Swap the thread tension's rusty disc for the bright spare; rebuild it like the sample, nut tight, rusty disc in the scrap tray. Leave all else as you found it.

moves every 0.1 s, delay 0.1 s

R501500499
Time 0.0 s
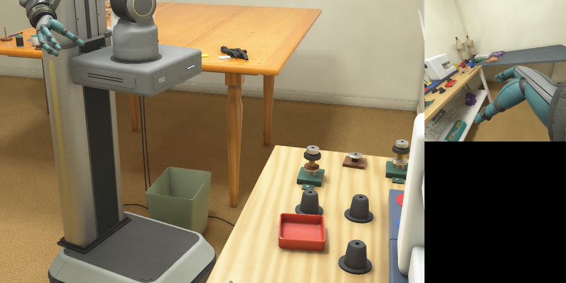C523 R415574577578553467464494407081t513490603i518589604m503590605e432496645

B503498500
B510492500
B520484500
B530477500
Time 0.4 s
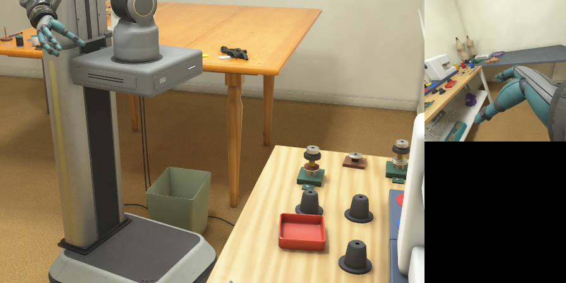C523 R417574573578553467464494407081t513490603i518589604m503590605e434496640

B539471500
B545466500
B548462500
B550461500
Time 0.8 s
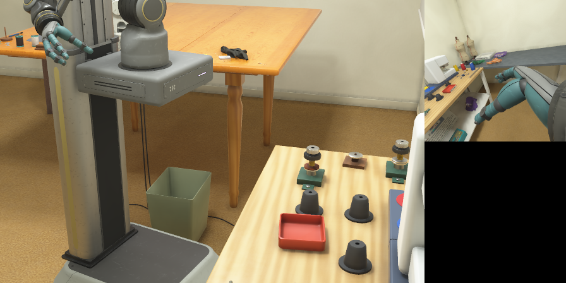C523 R426574554578553467464494407081t513490603i518589604m503590605e441496625

B550462500
B548464500
B543467500
B536472500
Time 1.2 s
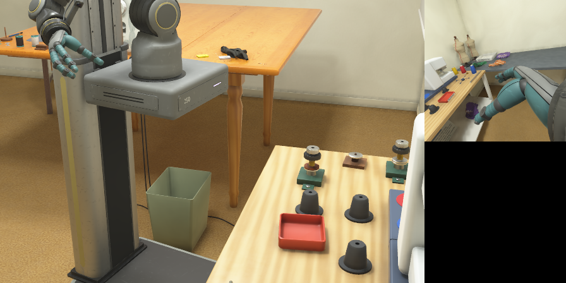C523 R436574529578553467464495407081t513490603i518589604m503590605e452496600

R500499501 B527479500
B517486500
B508494500
hold
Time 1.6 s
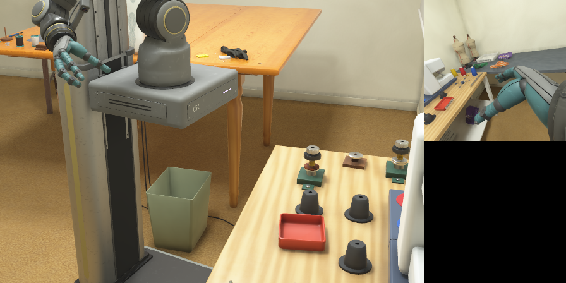C523 R441574517578553467464495407081t513490603i518589604m503590605e458496586

hold
hold
hold
hold
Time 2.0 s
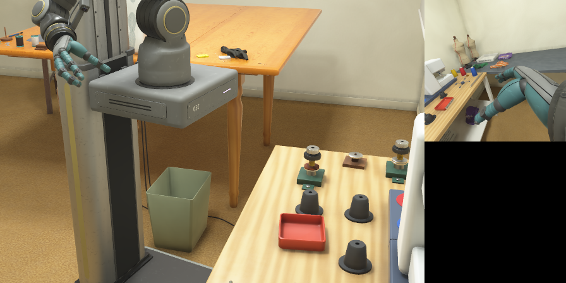C523 R441574517578553467464494407081t513490603i518589604m503590605e458496586

Ri499500500m500496500
Ri498500500m500476497
Ri496500500m501455480
Ri496500500m501456466
Rm501474463
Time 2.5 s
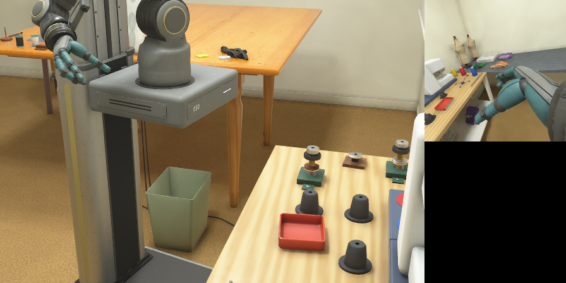C523 R441574517578553467464494407074t513490603i516589604m504563600e458496586

Rm500491477
Rm501498491
Rm501499497
hold
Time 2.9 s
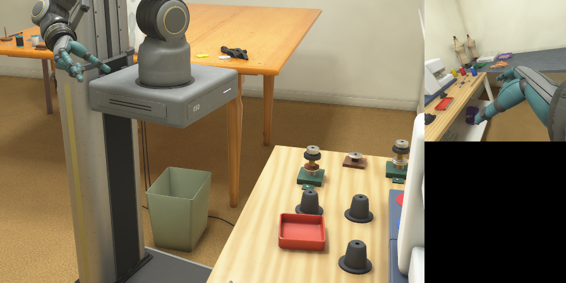C523 R441574517578553467464494407060t513489603i513588604m505537564e458496586

R501501499
R500503497502501501500m500500499
R500507494505503501500
R500512491509505502500
R499517487512507503500
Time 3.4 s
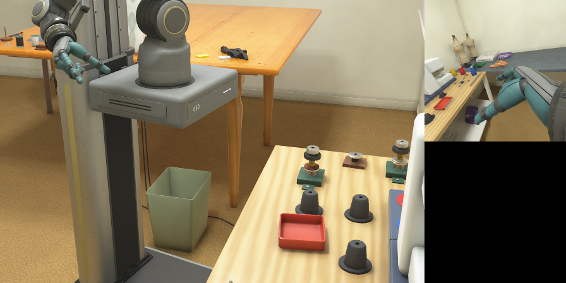C523 R441575517578554467464496407060t513489603i513588604m506536563e458496585

R498521484515509504500
R496524482517512506500
R495527480518514507500
R493528479519517509500
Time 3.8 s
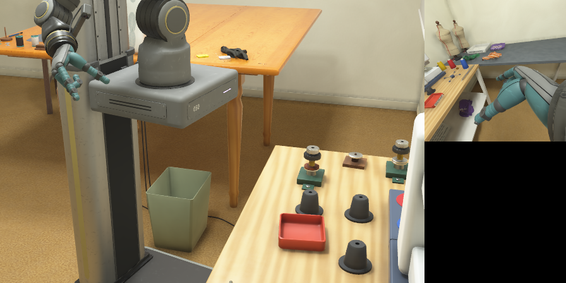C523 R440581512573561469455508411060t513489603i513588604m506536562e459496584

R490527479519521511500
R488524478518524513500
R486519478516527516500
R485513479513529518500
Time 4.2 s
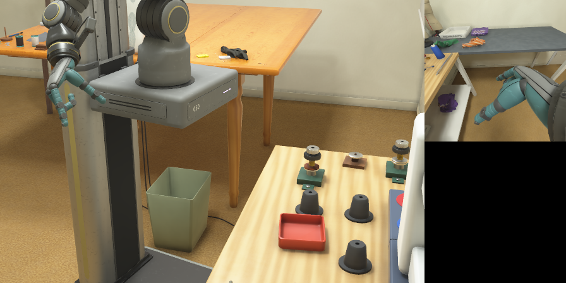C523 R436591505557576469434520428060t513489603i513588604m506536562e460497582

R484505480509531521500
R485496481504533522500
R489486482499533524500e506500497
R498476481494532525500
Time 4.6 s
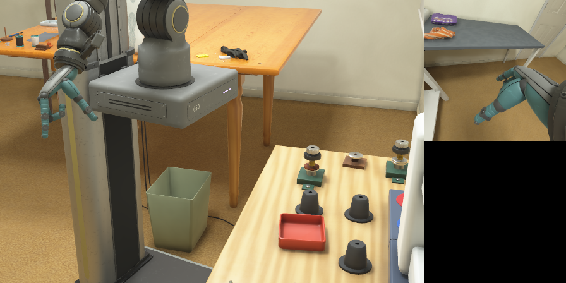C523 R430594499533588464413513452060t513489603i513588604m506536562e462497581

R515469480489527525500
R548468479485519522500
R592477480484505516500e511503486
R631492488487489508500e510504482
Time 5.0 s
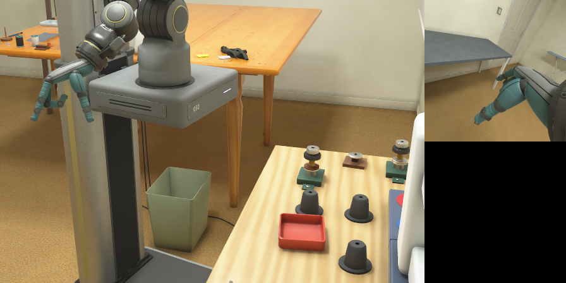C523 R435585492494586450403483482060t513489603i513588604m506536562e466497578

R656506503493477500500e509505480
R663513523498469494500e510506481
R658514541501466491500e511506483
R645511557503465490500e511505485
